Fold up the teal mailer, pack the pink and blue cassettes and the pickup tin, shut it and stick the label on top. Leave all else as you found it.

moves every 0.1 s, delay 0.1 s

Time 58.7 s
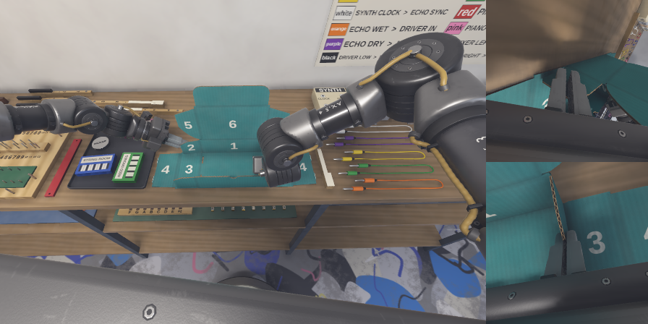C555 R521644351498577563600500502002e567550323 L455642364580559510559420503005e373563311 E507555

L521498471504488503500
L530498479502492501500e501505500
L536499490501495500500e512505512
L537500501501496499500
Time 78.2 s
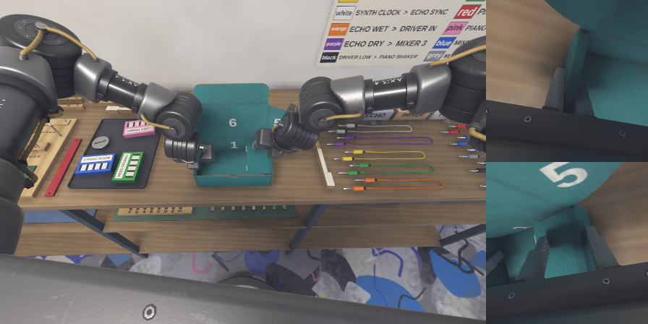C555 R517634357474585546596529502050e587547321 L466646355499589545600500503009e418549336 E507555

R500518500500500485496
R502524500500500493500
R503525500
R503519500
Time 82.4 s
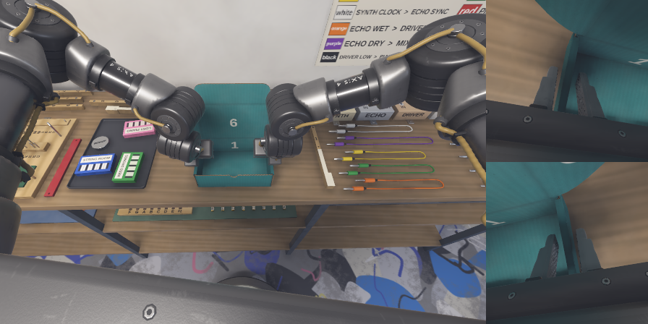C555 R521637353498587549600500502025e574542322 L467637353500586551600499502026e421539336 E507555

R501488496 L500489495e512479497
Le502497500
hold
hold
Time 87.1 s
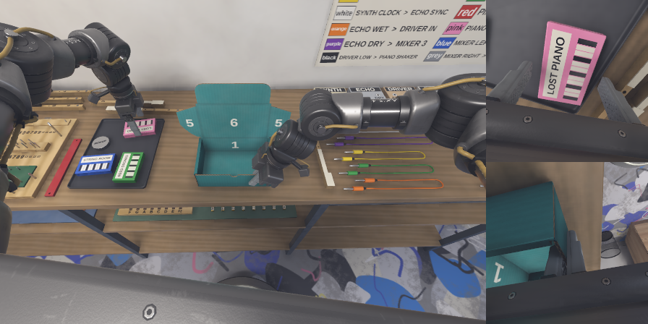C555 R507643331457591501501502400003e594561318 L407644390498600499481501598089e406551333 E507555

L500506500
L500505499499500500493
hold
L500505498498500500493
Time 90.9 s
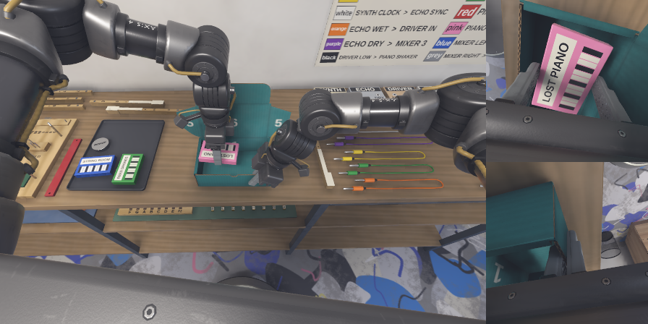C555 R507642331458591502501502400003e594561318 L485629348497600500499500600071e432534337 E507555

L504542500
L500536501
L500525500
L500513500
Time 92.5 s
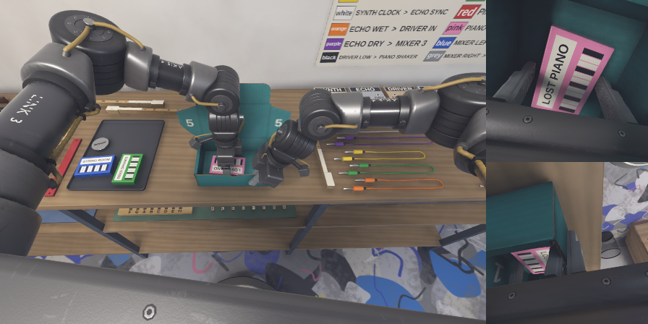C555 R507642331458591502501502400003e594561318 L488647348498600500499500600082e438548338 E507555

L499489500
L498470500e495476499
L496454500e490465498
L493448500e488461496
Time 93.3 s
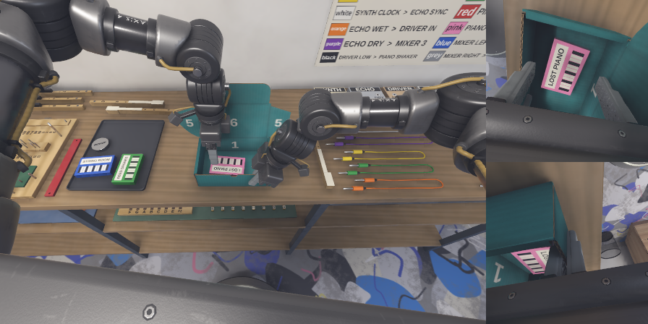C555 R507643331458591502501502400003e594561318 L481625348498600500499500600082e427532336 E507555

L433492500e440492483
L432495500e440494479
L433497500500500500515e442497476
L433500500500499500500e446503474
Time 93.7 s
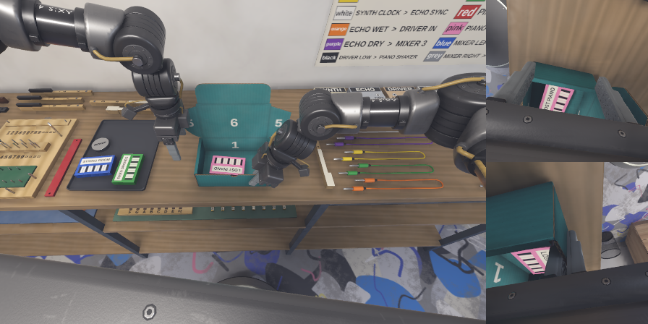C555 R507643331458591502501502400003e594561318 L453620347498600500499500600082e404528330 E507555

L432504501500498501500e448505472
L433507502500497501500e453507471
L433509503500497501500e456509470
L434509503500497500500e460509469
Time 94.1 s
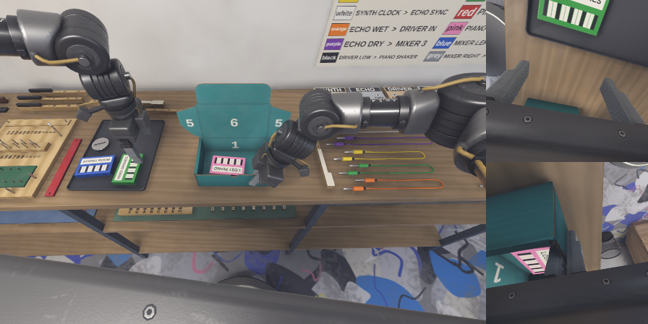C555 R507643331458591502501502400003e594561318 L426622348498600500496500600097e383529319 E507555

L433508503500497500500
L434508502500497500500
L433509502500497501500
L433509503500497501500
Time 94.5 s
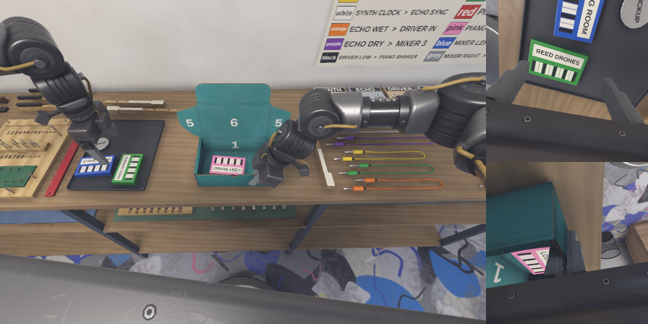C555 R507643331458591501501502400003e594561318 L403625349499600500493500600097e368533306 E507555

L446507502
L471504501
hold
hold
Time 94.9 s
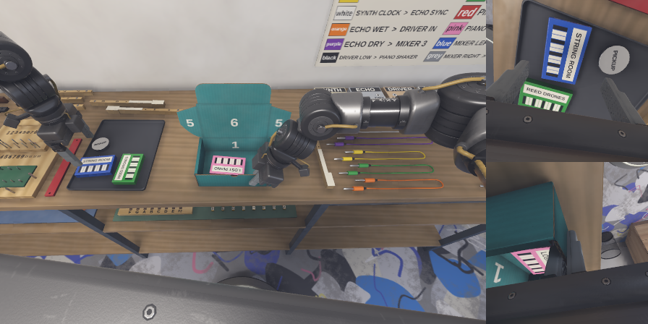C555 R508643331458591502501502400003e595561318 L383628349498600499490500600097e361537298 E507555

hold
L500500500
L499509499500499500493
L499525497e501509503
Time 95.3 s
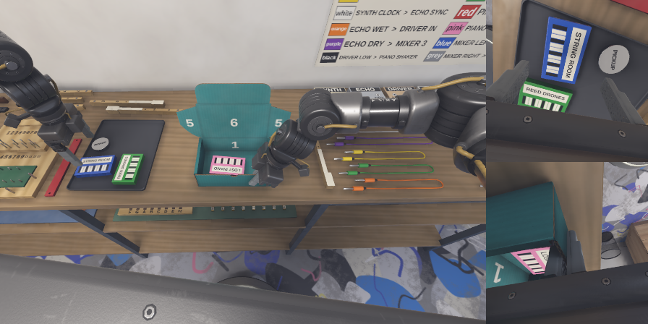C555 R507643331458591502501502400003e594561318 L383628349498600500490500600097e361537298 E507555

L499536495e501512504
L500537496e500518503
L500533497e501521503
L500529499
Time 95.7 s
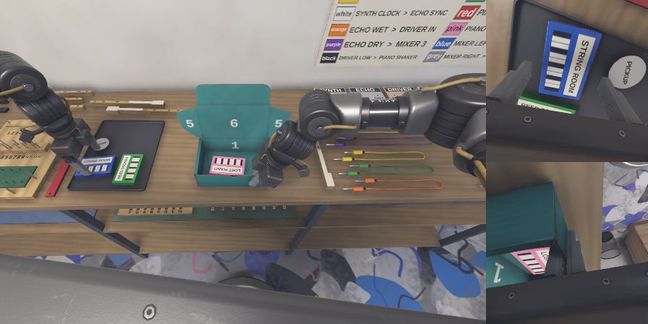C555 R507643331458591502501502400003e594561318 L383639348498600499490500599090e361542299 E507555

L500520500
L500510500
hold
hold
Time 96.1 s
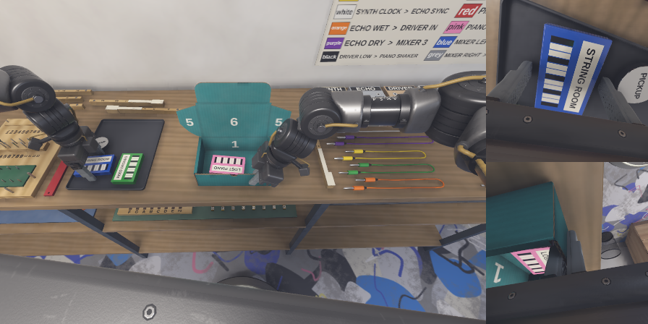C555 R507642331458591501501502400003e594560318 L382647347498600499489500599090e362546300 E507555

L500499500500500500493
hold
L501500500500500500493
L501500500500500500493
hold
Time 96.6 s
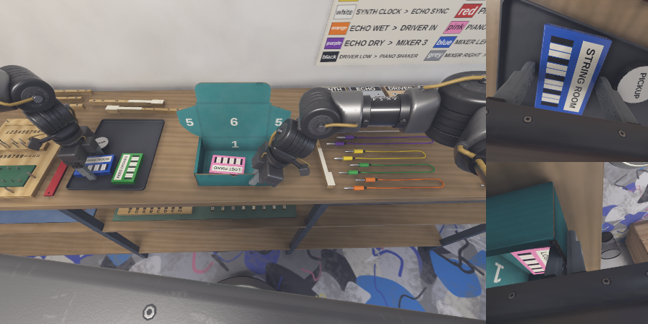C555 R507642331458591501501502400003e594560318 L382647348498600500489500599082e362546300 E507555

L500500500500500500493
hold
L500500500500500500493
hold
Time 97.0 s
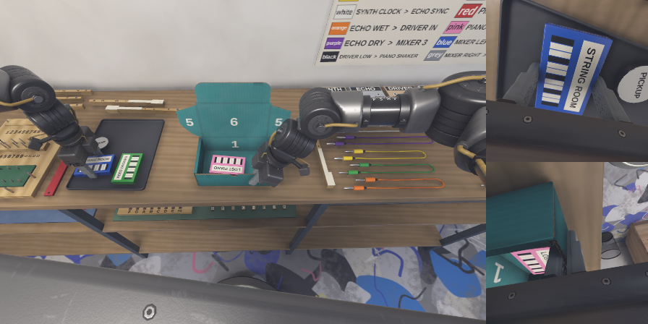C555 R507642331458591501501502400003e594560318 L382647348498600500489500599069e362546300 E507555

hold
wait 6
L500483500
L503466500
L519453501500501500500
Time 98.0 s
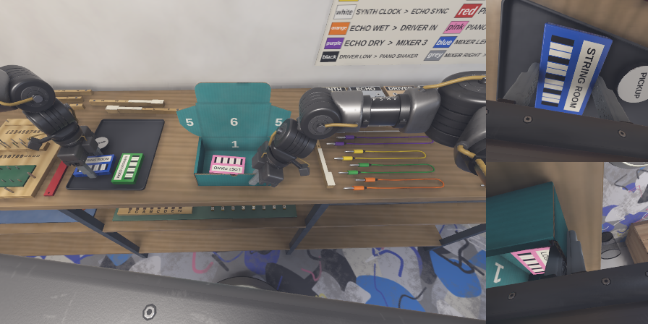C555 R507642331458591501501502400003e594560318 L382646347498600499489500599068e361545300 E507555

L537453500500502500500
L552459501500503500500
L558469500499503500500e521480523
L564482499499503500500e529480530
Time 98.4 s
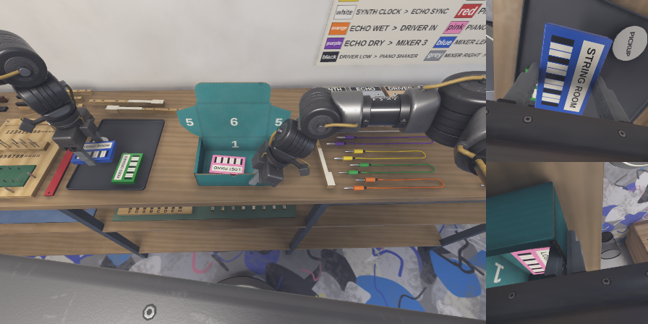C555 R507642331458591502501502400003e594560319 L394628348498600501492499600068e363538301 E507555

L568491500500503500500e538479535
L570498499500503500500e542486536
L570498499500503500500e547490536
L569499499499503499500e549495534
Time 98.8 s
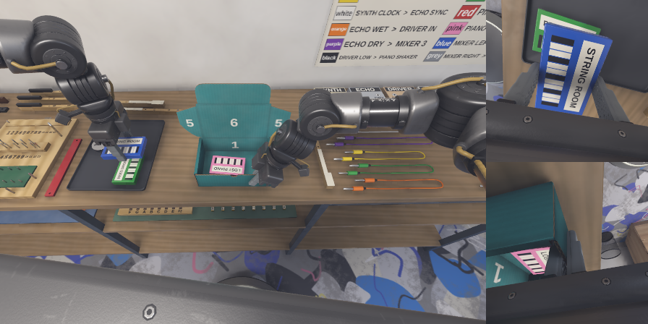C555 R507643331458591501501502400003e594561318 L420624348497600500495500600068e377532314 E507555

L568499499499503499500e550497531
L567500500e554500529
L566502500e556500526
L564503501
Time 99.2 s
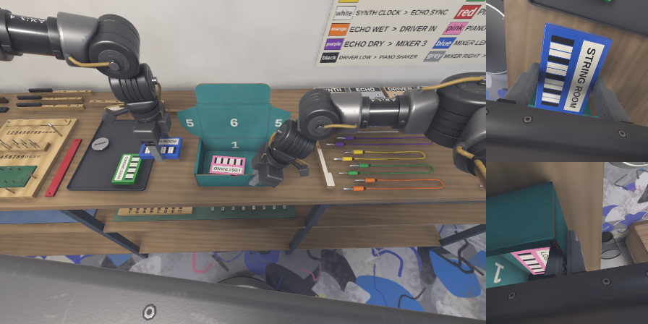C555 R507643331458591501501502400003e594561318 L443623347498600499499500600068e396530327 E507555

L564502501
L565503500
L562505500
L552513500
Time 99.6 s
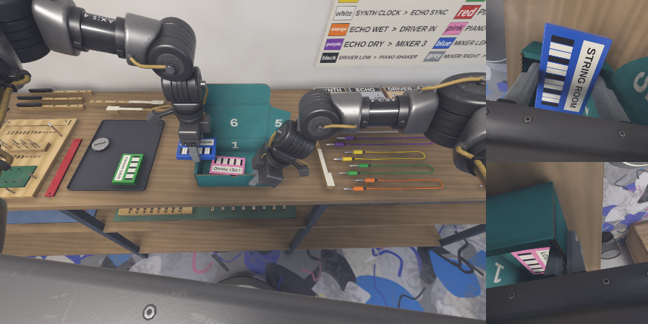C555 R507643331458591501501502400003e594561318 L468624348498600499499501600068e419531335 E507555

L541523500e541517506
L524534500e529522504
L509539500
L501534500
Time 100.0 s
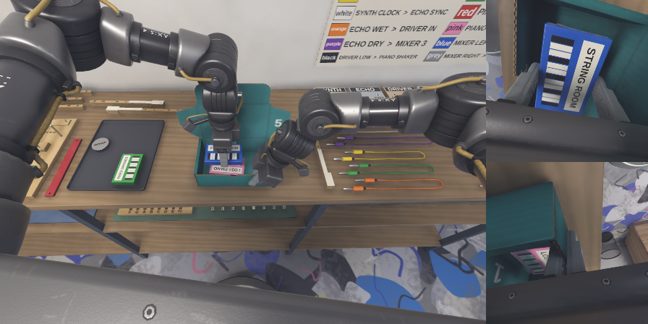C555 R507643331458591501501502400003e594561318 L488633348498600499499501600068e436537338 E507555

L499524500
L500512500
L500504500
hold
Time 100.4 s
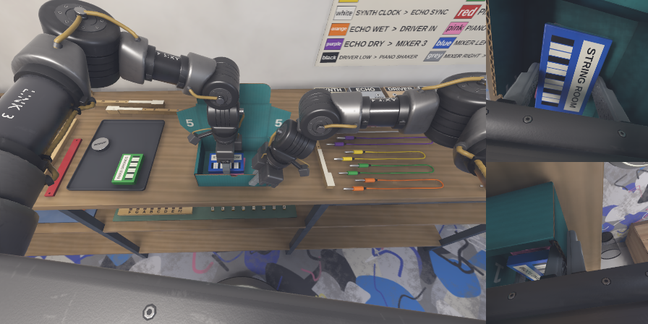C555 R507643331458591501501502400003e594561318 L488643348498600499499501600068e437545338 E507555

hold
L500500500500500500514
hold
hold
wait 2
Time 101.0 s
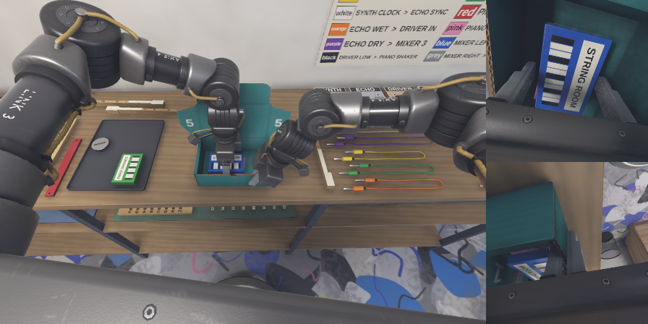C555 R507643331458591501501502400003e594561318 L488643348498600500499500600082e437545338 E507555

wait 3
L499489500
L497469500
L490455501
L479453500
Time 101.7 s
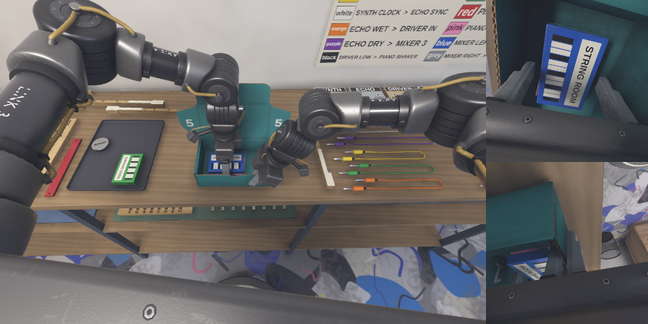C555 R507643331458591501501502400003e594561318 L488641348498600500499500600082e436542338 E507555

L463462500e463469492
L449472500
L438483499
L433490500
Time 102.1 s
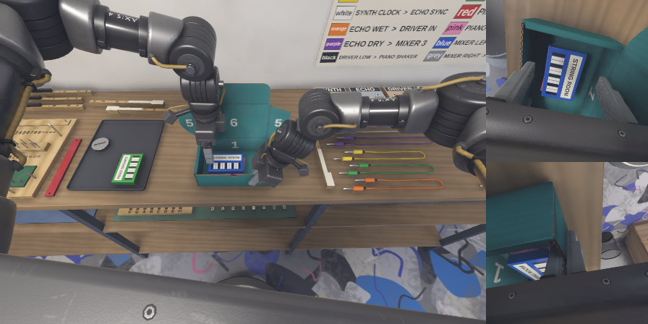C555 R507643331458591501501502400003e594561318 L478624348498600500499500600082e422530335 E507555

L431494501
L432496503e443496476
L432500508e449498475
L434504516
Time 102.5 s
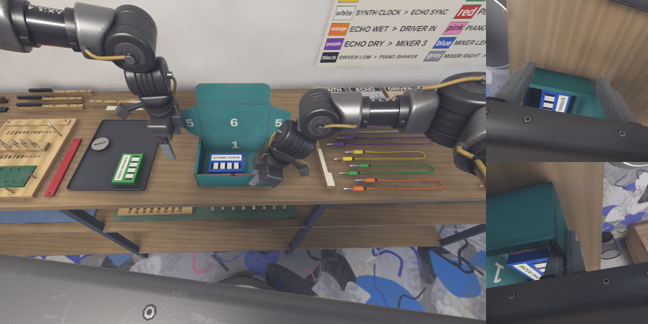C555 R507643331458591501501502400003e594561318 L449620348498600500499500600082e398528327 E507555

L435507522
L436508524
L435508524
L435508524e479506485
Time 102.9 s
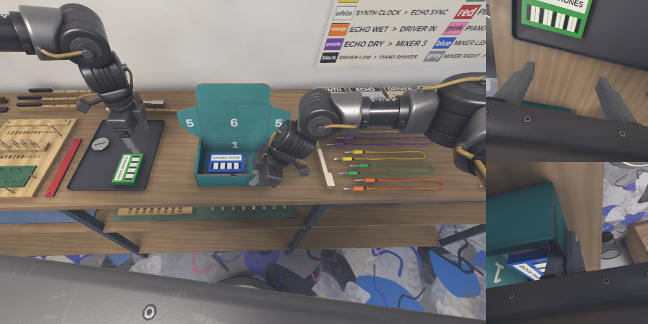C555 R507643331458591502501502400003e594561318 L426622354499600499499501600082e382530318 E507555

L435508524e486503489
L436507525
L436507525
L436508525
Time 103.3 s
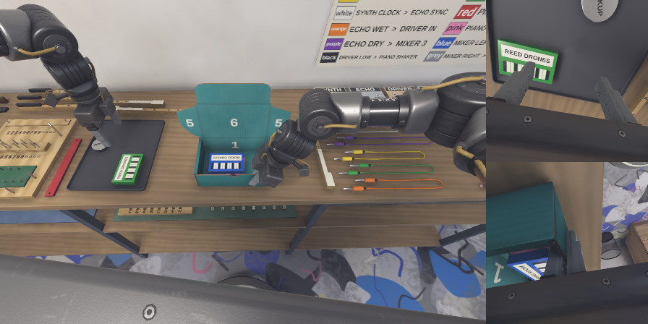C555 R507642331458591502501502400003e594561318 L398625364499600499499501600082e376533313 E507555

L448506520501500501500
L471503512
hold
hold
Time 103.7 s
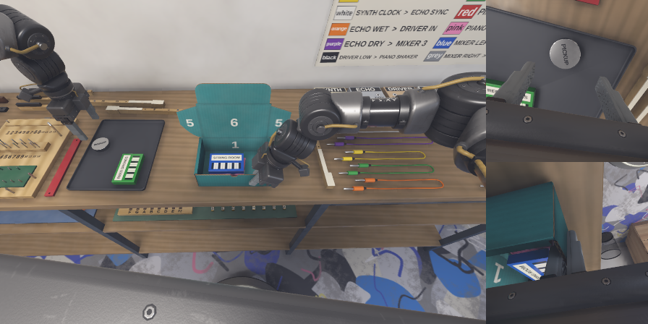C555 R508642331458591502501502400003e594561318 L378627371499600499499501600082e376536314 E507555

hold
hold
hold
hold
L502499500
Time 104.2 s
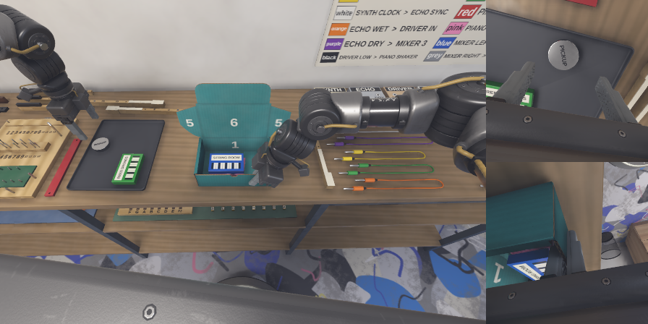C555 R507642331458591501501502400003e594561318 L378627372498600500499500600082e376536314 E507555

hold
L501500500
hold
hold
L500516498500500500493
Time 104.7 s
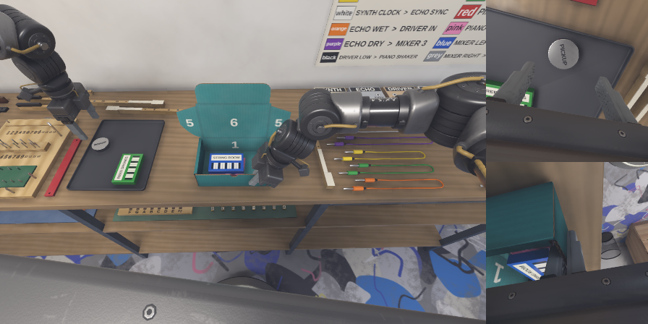C555 R507642331458591502501502400003e594561318 L378627372498600500499500600082e376536314 E507555

L499532496
L499541496e496529501
L499536498e498529501
L500530498e500524501
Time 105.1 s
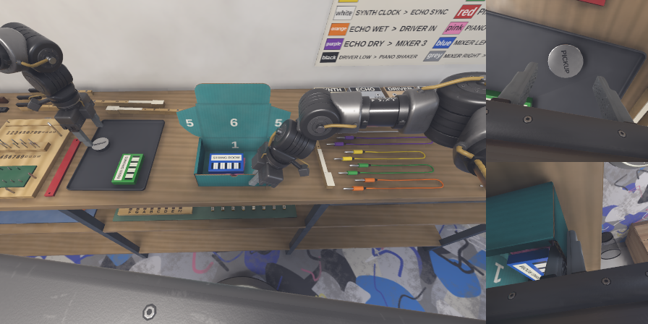C555 R507643331458591502501502400003e594561318 L378637371498600500499500600075e376542315 E507555

L500524499
L500515500
hold
hold
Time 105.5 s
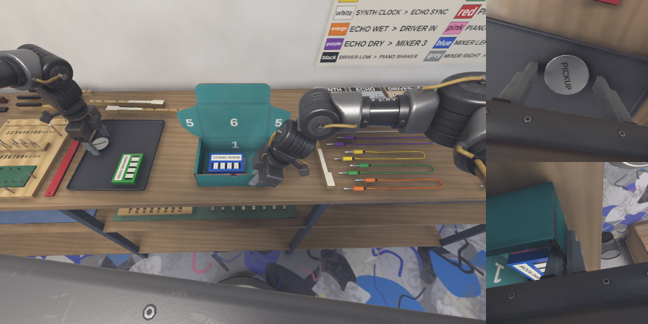C555 R507642331458591502501502400003e594561318 L378647370498600500499500600075e376550316 E507555

L500500500500500500493
L500500500
hold
hold
